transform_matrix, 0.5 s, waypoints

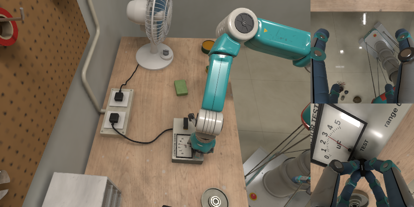R 473 -369 70, 0 1 -100, -45 89 1, 13, tips 0 -12 122, 12 0 121, 0 14 122, -10 0 121. L 417 -49 258, 0 0 -100, 0 -100 0, 126, tips 0 73 123, 73 0 123, 0 -73 123, -73 0 123. Camera 753 -241 814, -32 -45 -83, -77 64 -4
right matrix: -0.892 -0.452 0.002 0.473 -0.452 0.892 0.009 -0.369 -0.006 0.008 -1.000 0.070; gripper: 0.013; thumb: 0.000 -0.012 0.122; index: 0.012 0.000 0.121; middle: 0.000 0.014 0.122; ring: -0.010 0.000 0.121
left matrix: 1.000 0.001 -0.002 0.417 0.001 -1.000 0.000 -0.049 -0.002 0.000 -1.000 0.258; gripper: 0.126; thumb: 0.000 0.073 0.123; index: 0.073 0.000 0.123; middle: 0.000 -0.073 0.123; ring: -0.073 0.000 0.123

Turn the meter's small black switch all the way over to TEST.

right matrix: -0.889 -0.458 0.001 0.472 -0.457 0.889 0.009 -0.369 -0.005 0.008 -1.000 0.070; gripper: 0.020; thumb: 0.000 -0.016 0.123; index: 0.015 0.000 0.121; middle: 0.000 0.018 0.123; ring: -0.014 0.000 0.121
left matrix: 1.000 0.001 -0.001 0.416 0.001 -1.000 0.000 -0.049 -0.001 0.000 -1.000 0.258
